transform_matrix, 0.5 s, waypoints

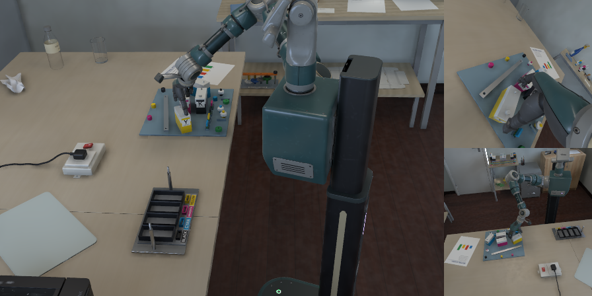R 577 -327 853, 0 0 -100, 67 -74 0, 96, tips 15 -12 123, 23 106 124, 6 106 125, -10 40 66, -21 39 59. Base. Camera -220 1079 1768, 34 -75 -57, -92 -38 -5
matrix: 0.740 0.672 -0.003 0.577 0.672 -0.740 0.000 -0.327 -0.002 -0.002 -1.000 0.853; gripper: 0.096; thumb: 0.015 -0.012 0.123; index: 0.023 0.106 0.124; middle: 0.006 0.106 0.125; ring: -0.010 0.040 0.066; little: -0.021 0.039 0.059
base: 0.000 0.000 0.000

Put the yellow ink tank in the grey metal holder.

matrix: 0.740 0.672 -0.003 0.579 0.672 -0.740 0.000 -0.328 -0.002 -0.002 -1.000 0.836; middle: 0.005 0.106 0.125
